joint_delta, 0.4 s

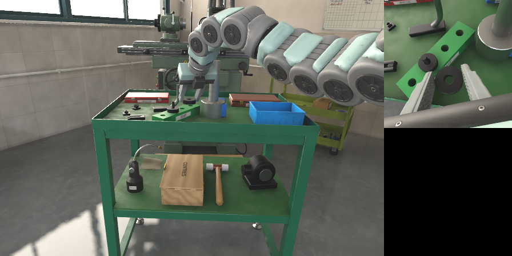R joints -73 12 26 18 22 -27 -148, 678 456 102, 59 24 -77, 38 -92 0, 46. Torso joints 286. Base. Camera -176 358 316, 93 9 -35, 11 -99 2

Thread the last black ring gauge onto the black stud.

R463520486476457516457490 B500500500
